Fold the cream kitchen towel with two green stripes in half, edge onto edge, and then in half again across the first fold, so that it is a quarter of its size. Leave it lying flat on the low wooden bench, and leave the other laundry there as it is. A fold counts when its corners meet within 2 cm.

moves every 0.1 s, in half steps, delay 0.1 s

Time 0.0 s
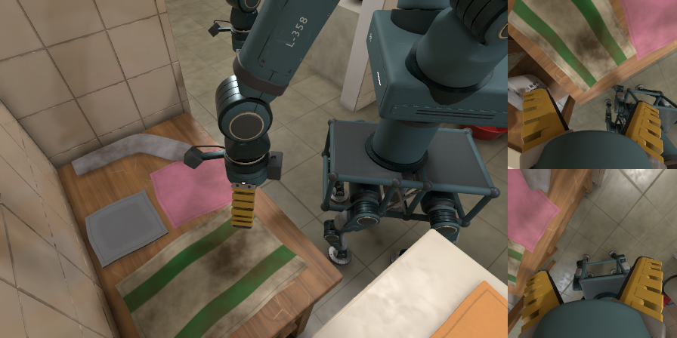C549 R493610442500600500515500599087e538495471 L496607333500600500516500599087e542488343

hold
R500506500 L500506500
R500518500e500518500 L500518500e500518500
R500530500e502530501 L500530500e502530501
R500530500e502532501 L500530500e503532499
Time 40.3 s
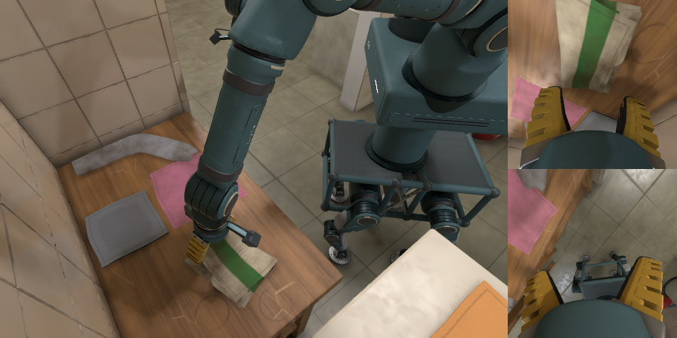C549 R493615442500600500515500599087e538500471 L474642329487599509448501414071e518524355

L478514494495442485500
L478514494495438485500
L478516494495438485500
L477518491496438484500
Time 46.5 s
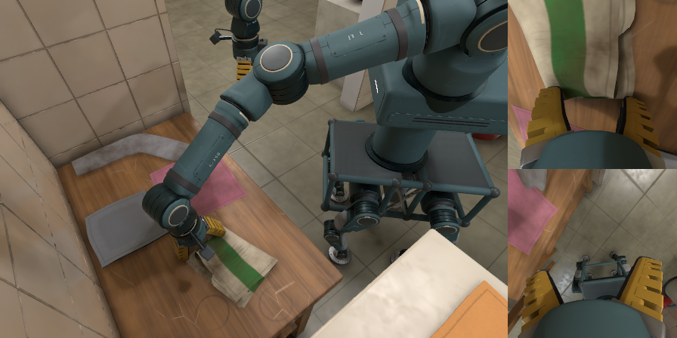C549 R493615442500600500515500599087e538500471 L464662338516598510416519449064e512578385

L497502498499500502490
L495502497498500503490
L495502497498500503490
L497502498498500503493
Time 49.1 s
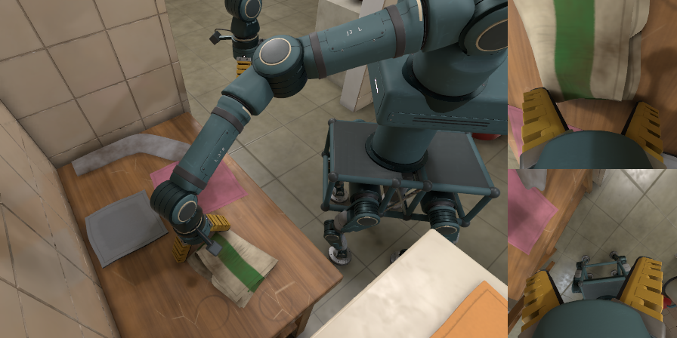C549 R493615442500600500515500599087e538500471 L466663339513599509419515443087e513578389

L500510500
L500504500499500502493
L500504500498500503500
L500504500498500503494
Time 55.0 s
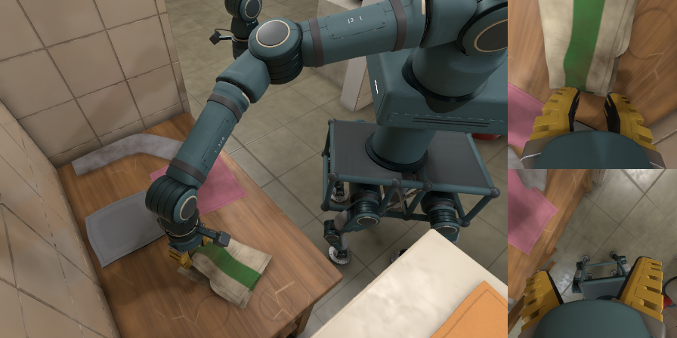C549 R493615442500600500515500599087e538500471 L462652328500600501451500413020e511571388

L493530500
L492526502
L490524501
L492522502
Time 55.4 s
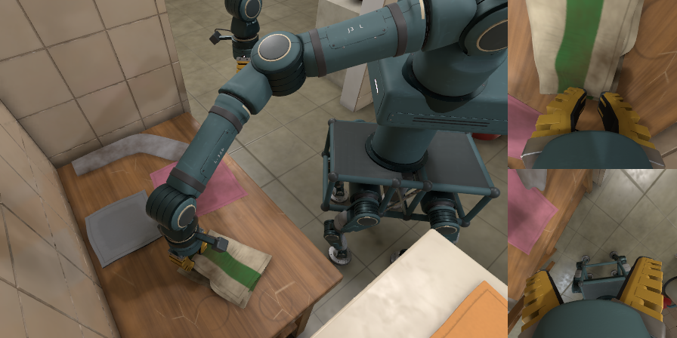C549 R493615442500600500515500599087e538500471 L461658328500600500451500413019e512575385

L492524502
L495522501
L497516501
L497508501500500500497
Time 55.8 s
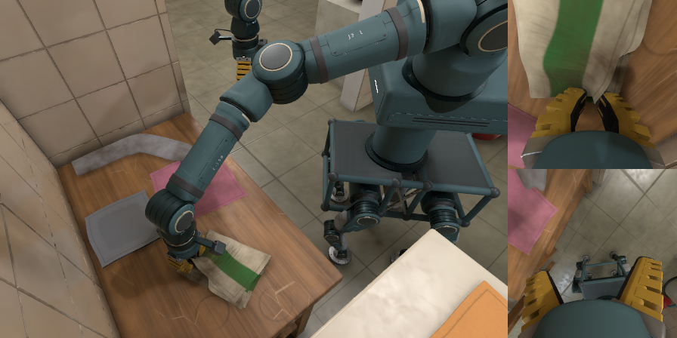C549 R493615442500600500515500599087e538500471 L459662328500600500451500413019e512577383

hold
hold
L500500500
L500486500
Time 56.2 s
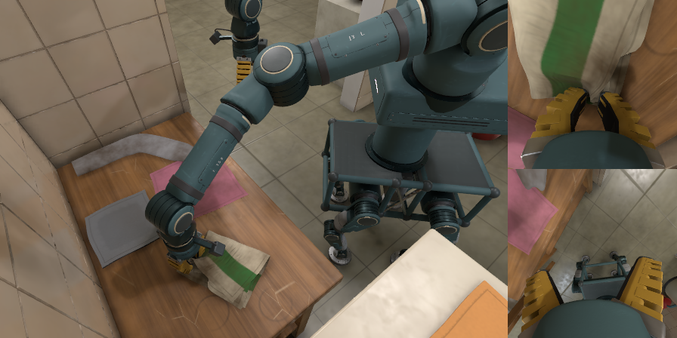C549 R493615442500600500515500599087e538500471 L459663328500600500451500413018e513578383

L500466500501500503510
L503440502501500505500e489462533
L512426503505500510540e488450539
L523422505512500519540e488436542
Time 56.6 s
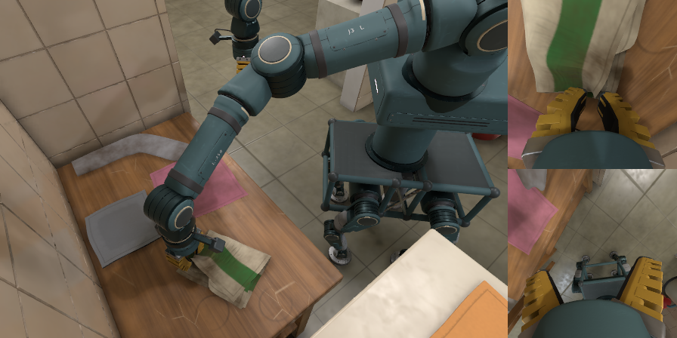C549 R493615442500600500515500599087e538500471 L460656328498600501451500413018e511573386

L534430506515500525540
L533446508515500525521
L525462506512500519500
L512480503505500510500
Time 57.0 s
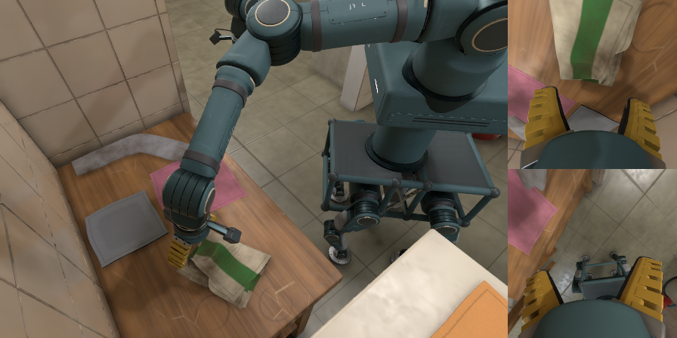C549 R493615442500600500515500599087e538500471 L465642330483598509451500413078e509560393

hold
hold
hold
hold
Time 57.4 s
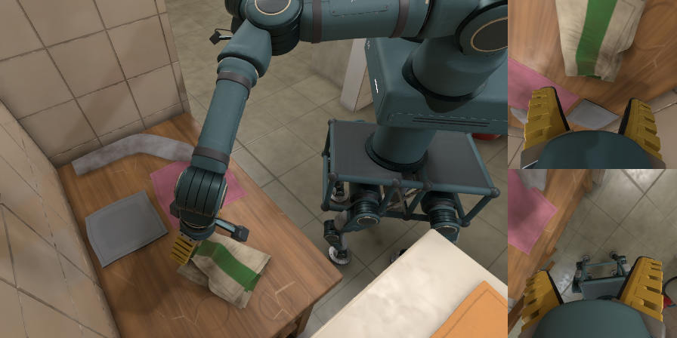C549 R493615442500600500515500599087e538500471 L467640330478597512451499413079e509557394

L503502499498514499497
L504508498497530498500e502512497
L503512495492548498500e501522494
L503516495489562498488e501526491
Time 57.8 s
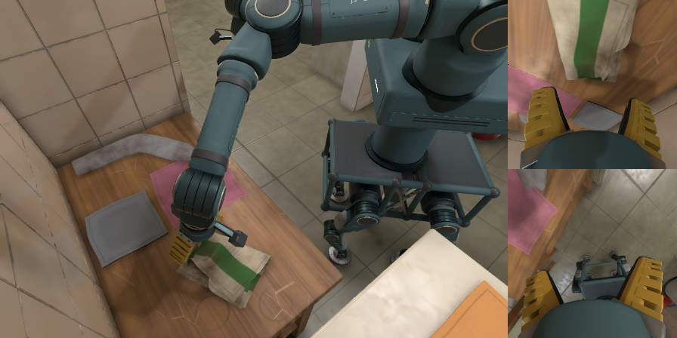C549 R493615442500600500515500599087e538500471 L467641330482597513435498424076e509559393

L505518496489570498500e503526495
L506516494488574497494e503526495
L506516494488574497500e503524495
L505518496488574497494e504524500
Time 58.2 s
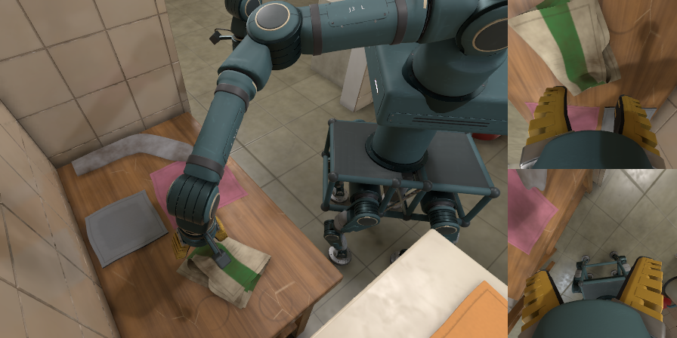C549 R493615442500600500515500599087e538500471 L468644329489599512409495459063e510563392

L506518494488576497500e505524503
L505518496488574497493e503524502
L504518493488574497500e506522506
L503522495488572497495e506526506
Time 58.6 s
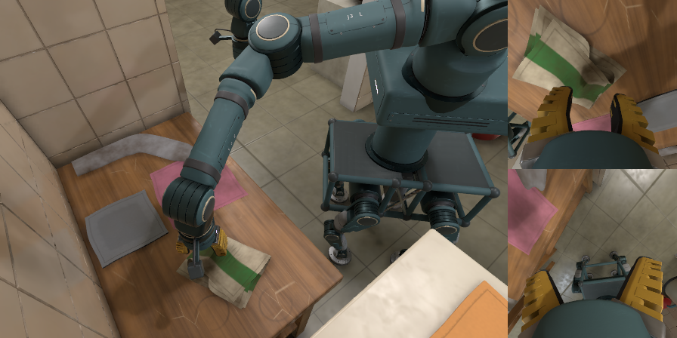C549 R493615442500600500515500599087e538500471 L469648328496600507401495512053e510568392

L506530494488566497500e507530507
L505538496490556497500e508532502
L501540498494534499500
L500538500e502512489
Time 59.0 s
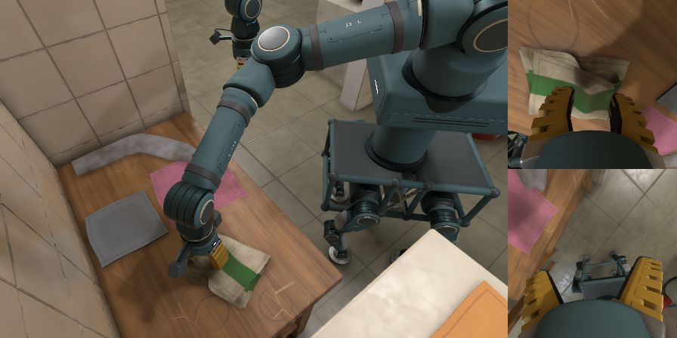C549 R493615442500600500515500599087e538500471 L470655327500600500416500555050e512575393

L500534500500502500500e501500487
L500528500e501502487
L500518500e501504491
hold
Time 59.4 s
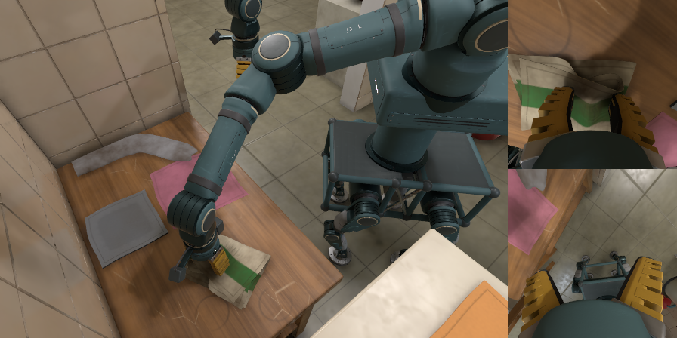C549 R493615442500600500515500599087e538500471 L470661327500600500417500556050e512576390

L500500500499500502497
L500500500
L500500500500500500500
hold
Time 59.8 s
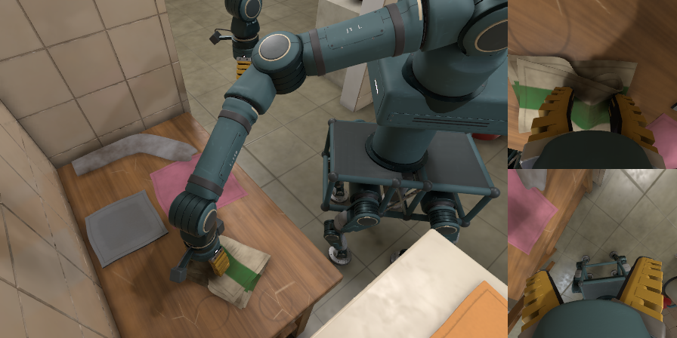C549 R493615442500600500515500599087e538500471 L470661327499600500417500556049e512576390

hold
hold
L500500500500500500490
L500500500500500500490
L500500500500500500490
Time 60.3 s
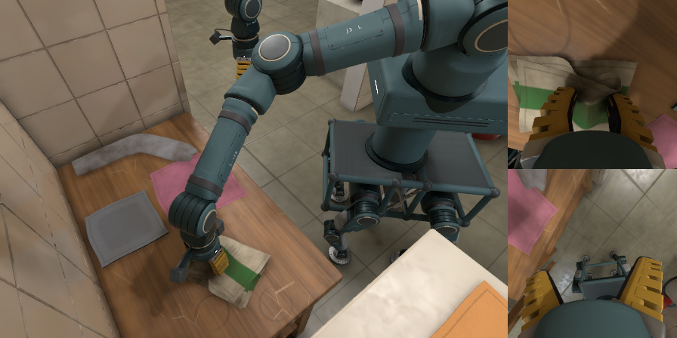C549 R493615442500600500515500599087e538500471 L470661327500600500417500556040e512576390

hold
hold
hold
L500502500500500500490
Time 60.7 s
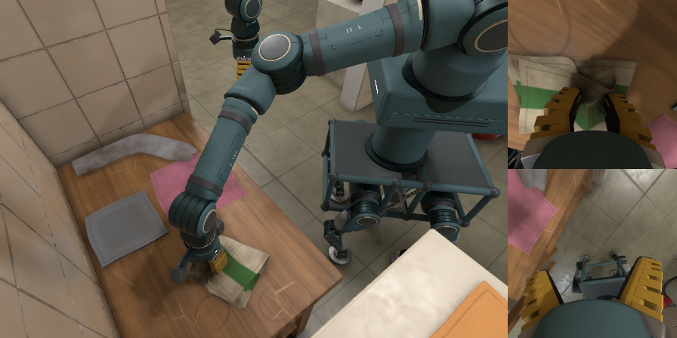C549 R493615442500600500515500599087e538500471 L470661327500600500417500556032e512576390

L500502500500500500490
L500502500500500500490
hold
L500502500500500500494
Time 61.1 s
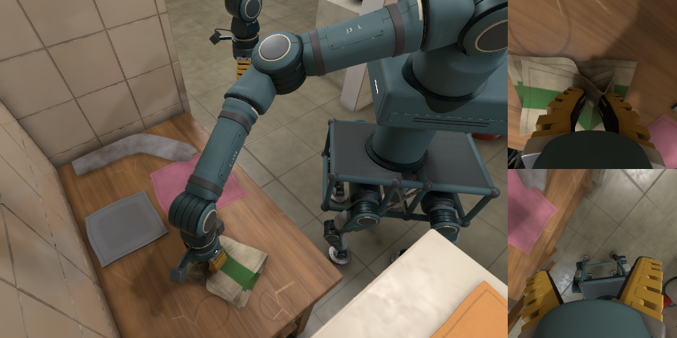C549 R493615442500600500515500599087e538500471 L470661326500600500417500556017e512576390

hold
hold
L500500500500500500493
L500500500500500500493
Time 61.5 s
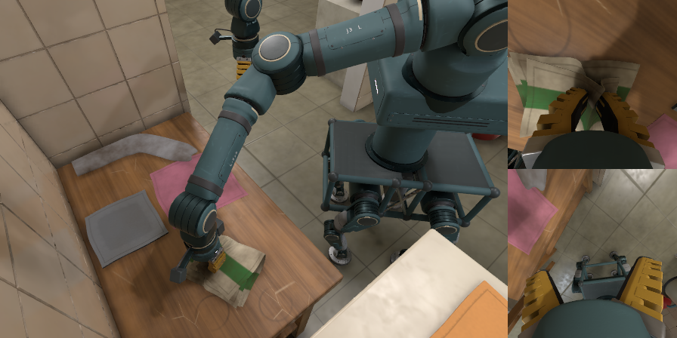C549 R493615442500600500515500599087e538500471 L470661326500600500417500556013e512576390

L499502502
hold
hold
L500502500
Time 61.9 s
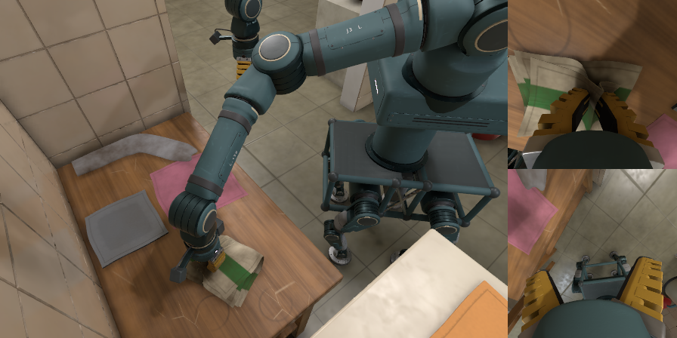C549 R493615442500600500515500599087e538500471 L470661327500600500417500556007e512576390

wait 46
L500504500
hold
hold
hold
L502488504496500502500
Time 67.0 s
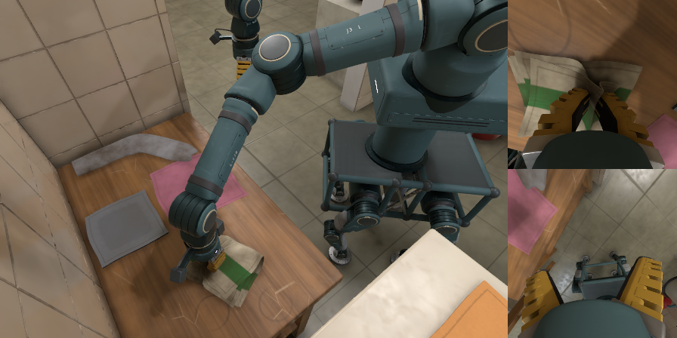C549 R493615442500600500515500599087e538500471 L470661326500600500417500556007e512576390

L505472508491500506500
L506458513487500511490
L509450515484500511500
L514450520478500513500
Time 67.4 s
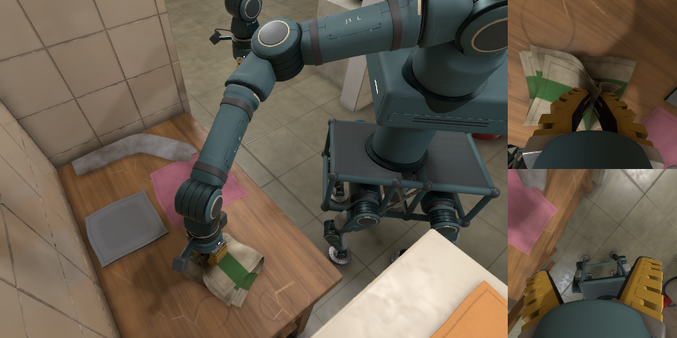C549 R493615442500600500515500599087e538500471 L471654329493599492417499556006e512571400

L518454525477500514500e508460575
L519462523478500513500
L516468519482498510500
L509482512
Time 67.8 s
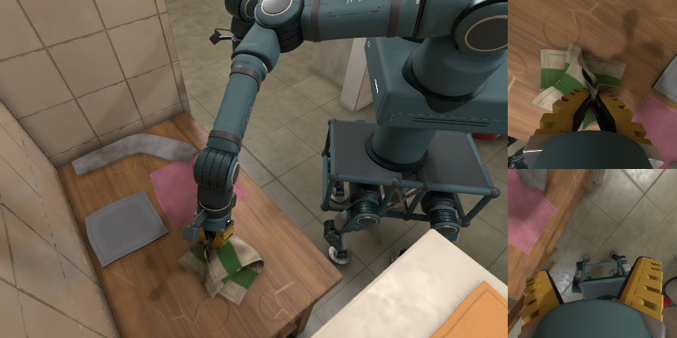C549 R493615442500600500515500599087e538500471 L475645333484596477417500556002e514564415

L501494505497500501500
hold
L500500500
L502498501499500502500
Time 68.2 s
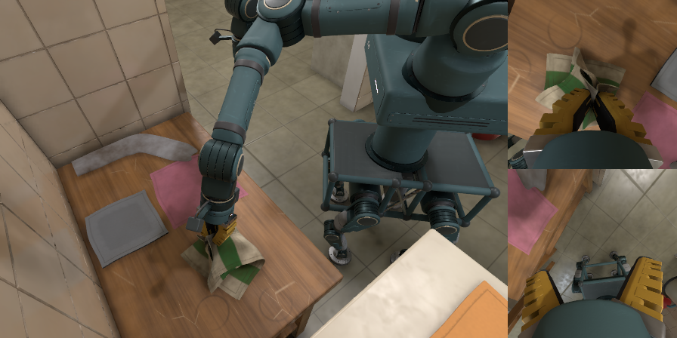C549 R493615442500600500515500599087e538500471 L475645334484596476417500556002e515564416

L507486504495502504500
L514472508489504507500
L520458512484508511500
L527452517480508514500e525480560
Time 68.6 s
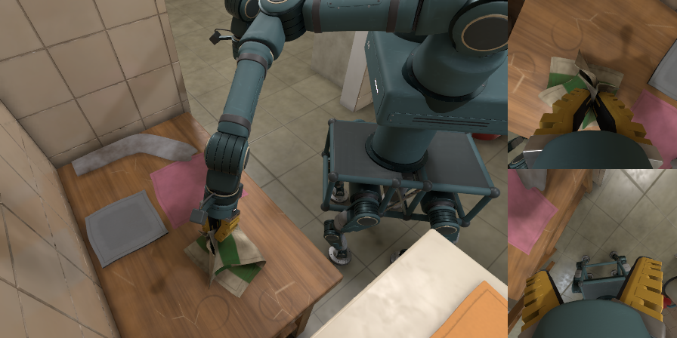C549 R493615442500600500515500599087e538500471 L477641335479593471418500557002e516563420

L533454518479508515500e528478562
L539458521478510517500e534492563
L545464523477512519500e543508568
L546472521476512520500e544516562
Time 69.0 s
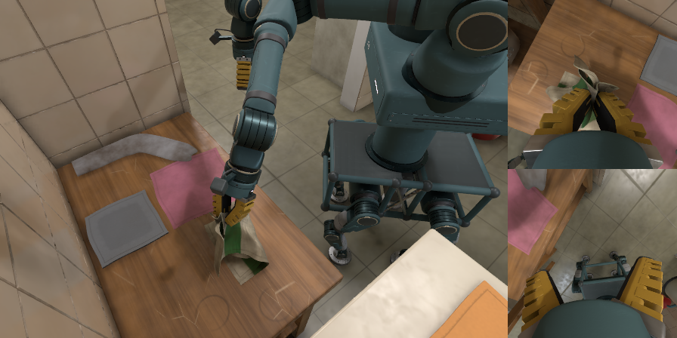C549 R493615442500600500515500599087e538500471 L485631339466585459422499563002e522559433

L543480517478510517500e540516553
L536484515482508515500e534518537
L520490510490506508500e521514522
Le507506507
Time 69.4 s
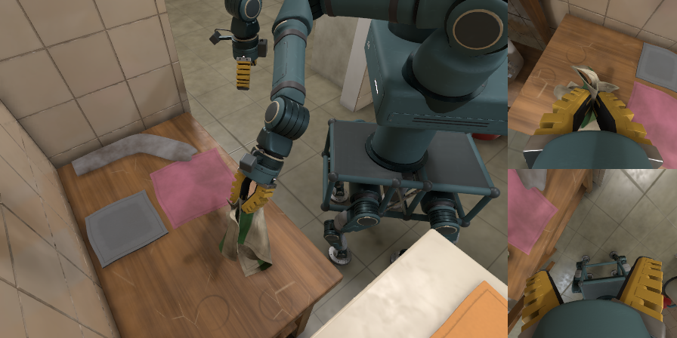C549 R493615442500600500515500599087e538500471 L493627342453574451427500568002e531563444

hold
L500502500
hold
hold
hold
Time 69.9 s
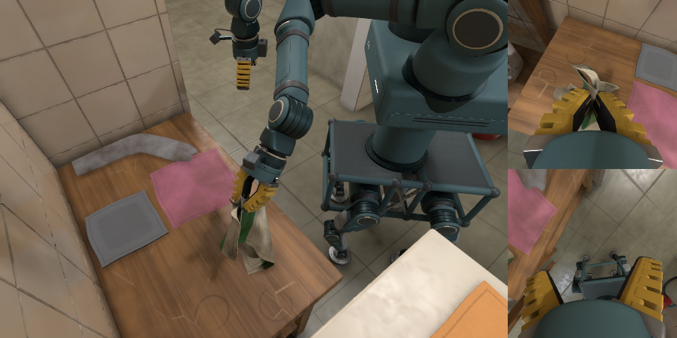C549 R493615442500600500515500599087e538500471 L493627343453573451428500569002e532563445

hold
hold
hold
L500482496497496501500
L499464490496492502500
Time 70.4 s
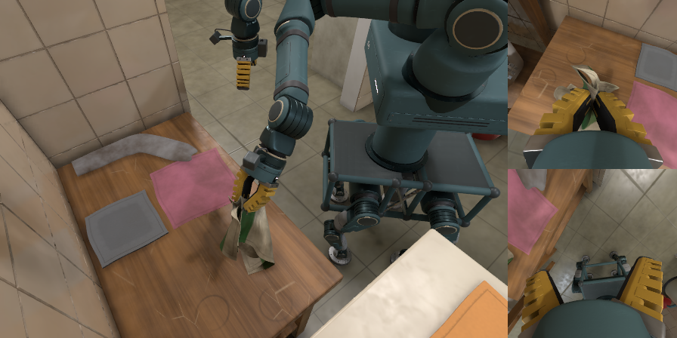C549 R493615442500600500515500599087e538500471 L493627343453573451427500569002e532563445

L497448486495490504500
L492442479495488504500
L481448465495486504500
L468464452495488504500
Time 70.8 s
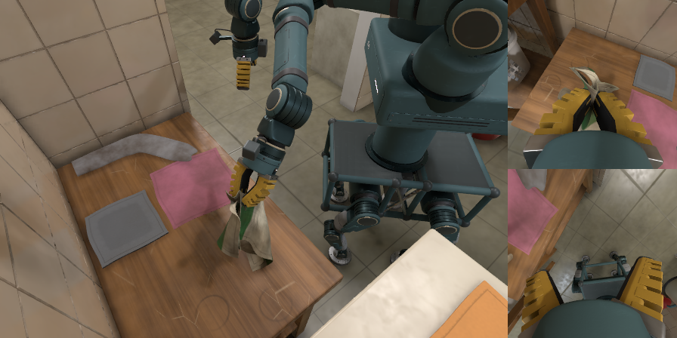C549 R493615442500600500515500599087e538500471 L492618340455571446423500564002e531556445

L458480446496490502500
L455492447496494502500
L453496446496494502500
L453496446496494502500
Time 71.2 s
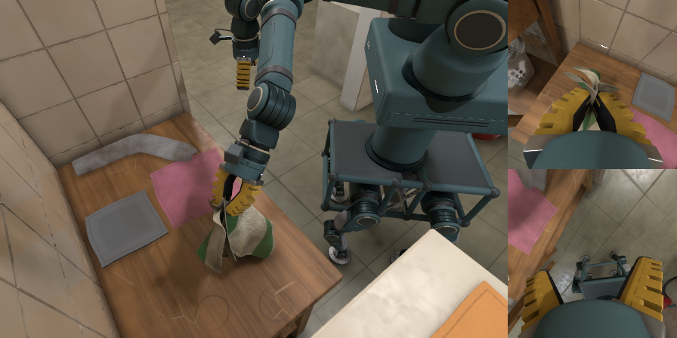C549 R493615442500600500515500599087e538500471 L484613328458568440418500558002e522550433

L452494445498494503500e468482441
L455496447499494502500e471482440
L462498455499496502500e478484451
L470496465497496501500
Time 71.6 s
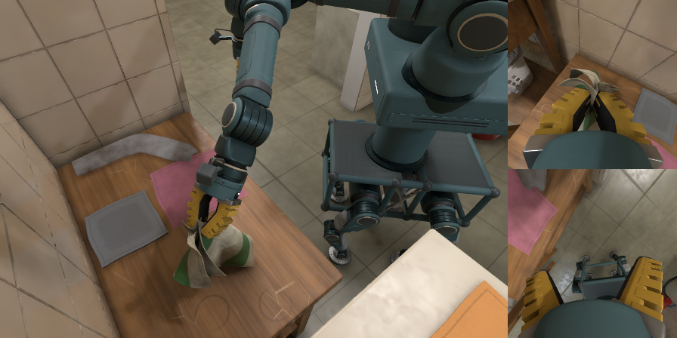C549 R493615442500600500515500599087e538500471 L474612317460567438416500554002e516547421

L484498481
L494498494
hold
hold
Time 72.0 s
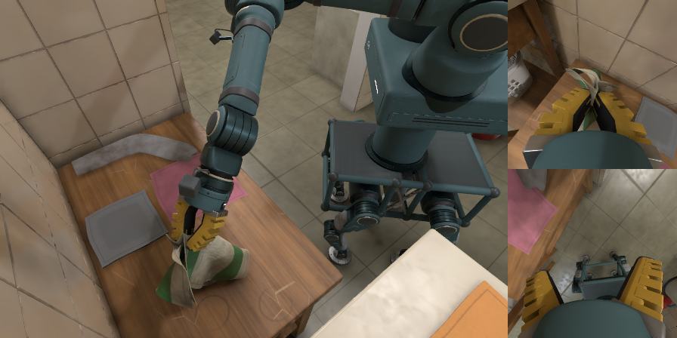C549 R493615442500600500515500599087e538500471 L471611313460566436415500553002e515546418

hold
Le499494497
Le498468487
Le497446475
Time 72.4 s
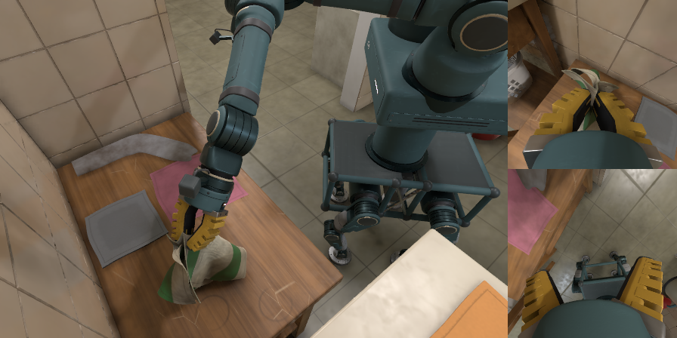C549 R493615442500600500515500599087e538500471 L471611314460566436415500553002e515545418

Le496442467
Le498446468
Le500452469
Le500458469
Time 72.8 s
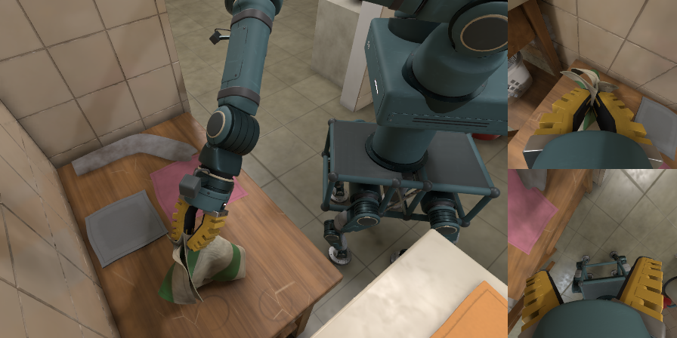C549 R493615442500600500515500599087e538500471 L471611313460566436415500553002e514535413

Le501464472
L500500500e501470475
Le502470473
hold
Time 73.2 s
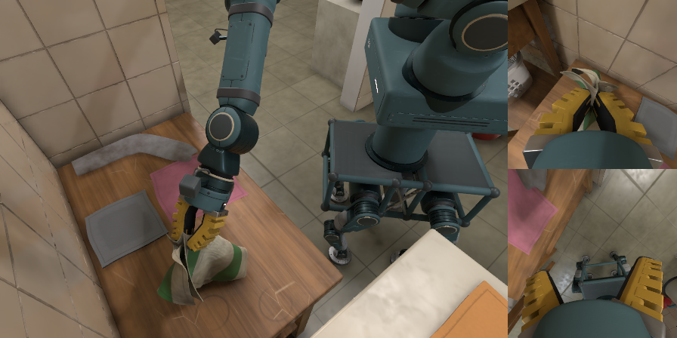C549 R493615442500600500515500599087e538500471 L471611314460566436415500553002e514527407

hold
hold
hold
hold
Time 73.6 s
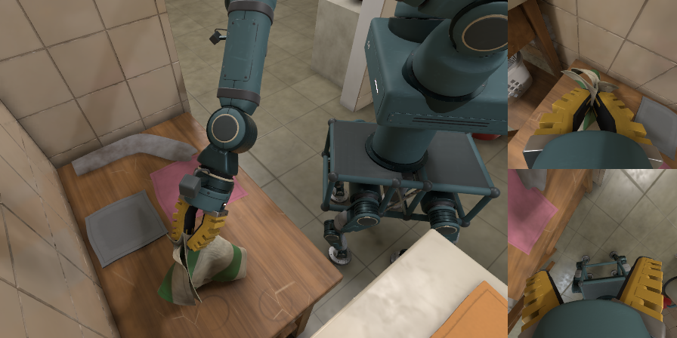C549 R493615442500600500515500599087e538500471 L471611314460566436415500553002e514525405

hold
hold
hold
hold
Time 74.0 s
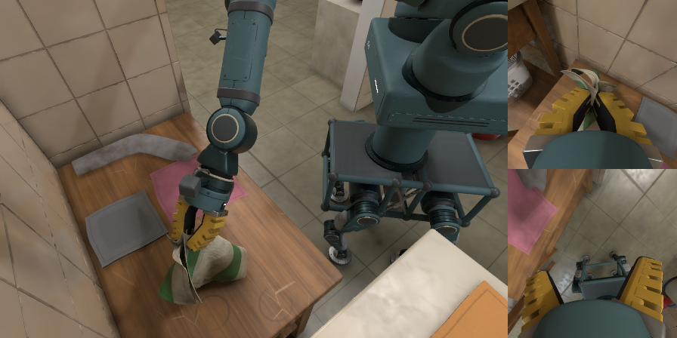C549 R493615442500600500515500599087e538500471 L471611314460566436415500553002e514525405

hold
hold
L500498500504492500500
L500496500508484498500
L498494499511476497500
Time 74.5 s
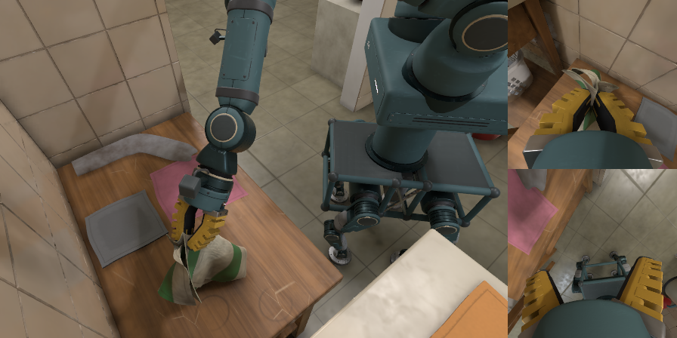C549 R493615442500600500515500599087e538500471 L471611314463567436413499550002e514524404

L501492498511472497500
L500490500512470496500
L500492500512470496500e511460448
L498492499512468496500e510464441
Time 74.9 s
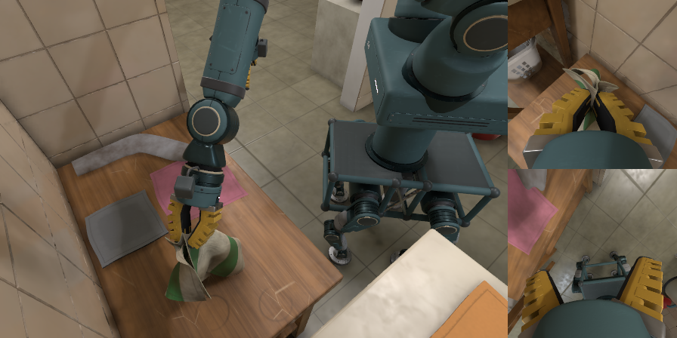C549 R493615442500600500515500599087e538500471 L471610314477573436405498532002e516517397

L497490498508468498500e509474447
L496490500499470497500e502492473
L495492497489472498500e493514500
L492496498478480501500e486534527
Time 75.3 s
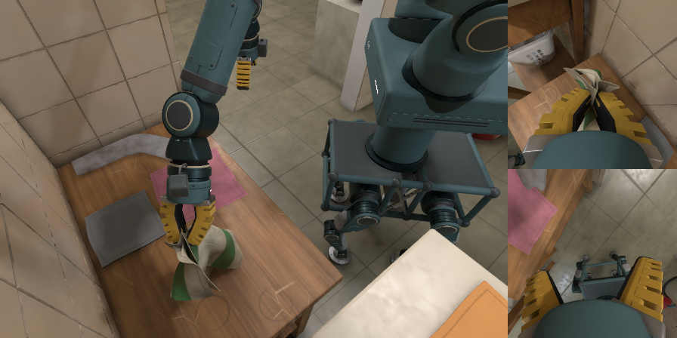C549 R493615442500600500515500599087e538500471 L470608313494574433400500508002e517513388

L493498496471488501500e485546544
L492498498468496502500e486552554
L492498498467500501500e487556555
L492500498467502501500
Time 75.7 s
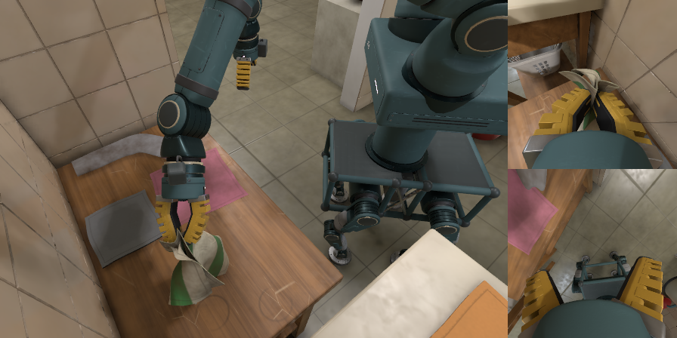C549 R493615442500600500515500599087e538500471 L468607312497558419400499503002e514523398

L492500498467502501500
L492500498467502501500
L494500499467502501500
L495500497471502501500
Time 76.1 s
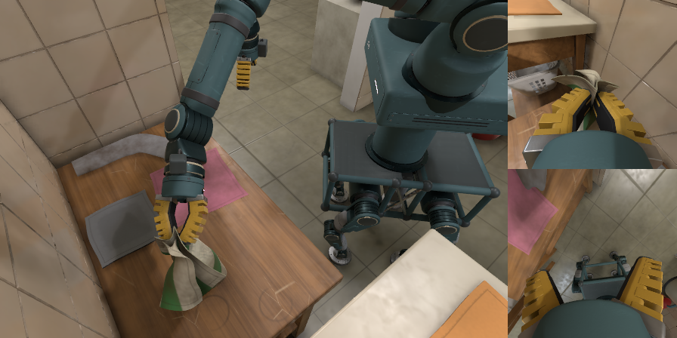C549 R493615442500600500515500599087e538500471 L467607312496538407400500505002e512538408

L494500499476502502500
L496500500486502501500
hold
hold
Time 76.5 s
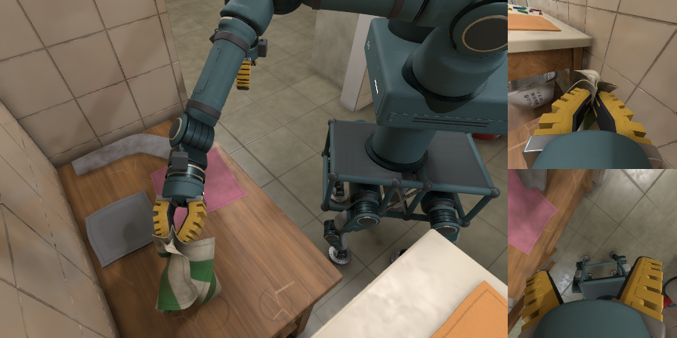C549 R493615442500600500515500599087e538500471 L466607312494527404400500506002e513545412

hold
hold
hold
hold
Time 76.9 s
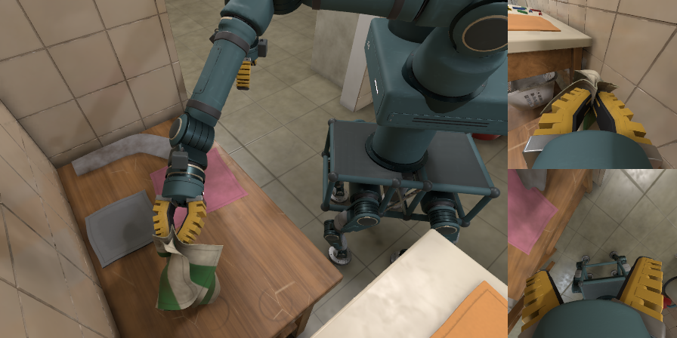C549 R493615442500600500515500599087e538500471 L466607312494527404400500506002e513545412

hold
hold
hold
hold
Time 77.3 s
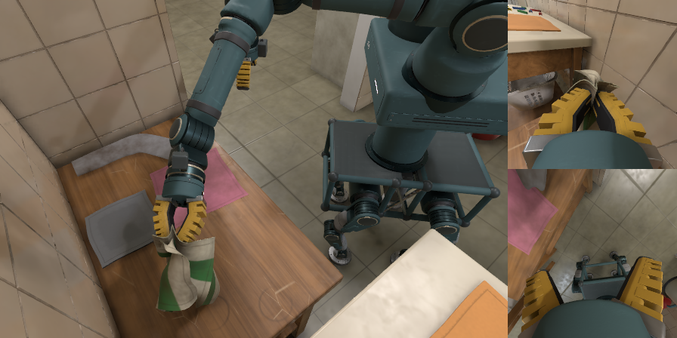C549 R493615442500600500515500599087e538500471 L466607312494527404400500506002e513545412

hold
hold
hold
hold
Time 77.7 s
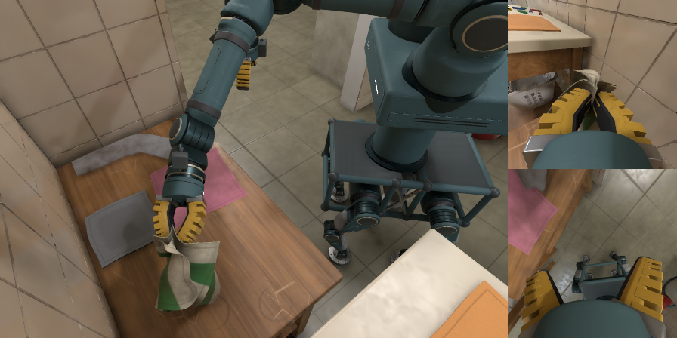C549 R493615442500600500515500599087e538500471 L466607312494527404400500506002e513545412

hold
hold
hold
hold
hold
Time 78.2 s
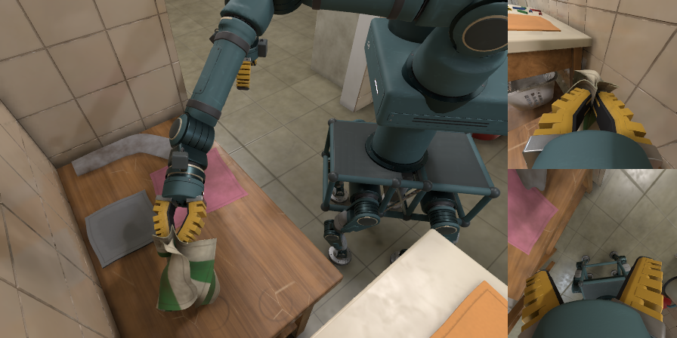C549 R493615442500600500515500599087e538500471 L466607312494527404400500506002e513545412

hold
hold
hold
hold
hold
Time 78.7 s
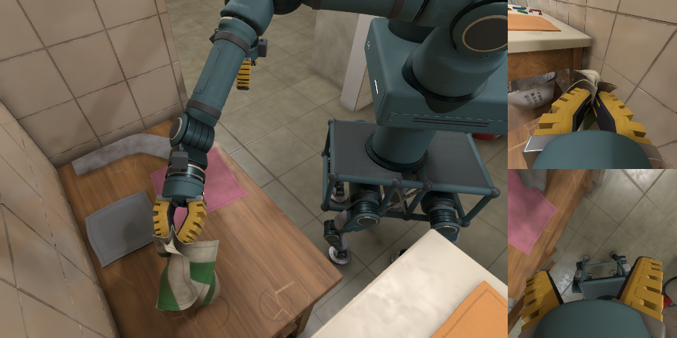C549 R493615442500600500515500599087e538500471 L466607312494527404400500506002e513545412

hold
hold
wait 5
Le499484490
Le494468471
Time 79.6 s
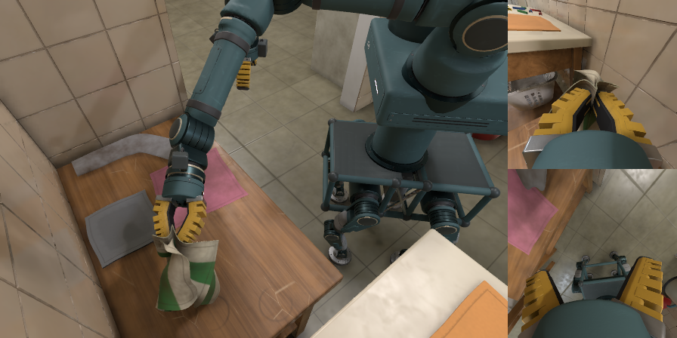C549 R493615442500600500515500599087e538500471 L466607312494527404400500506002e512544411

Le494454456
Le494456452
Le496456449
Le498458442
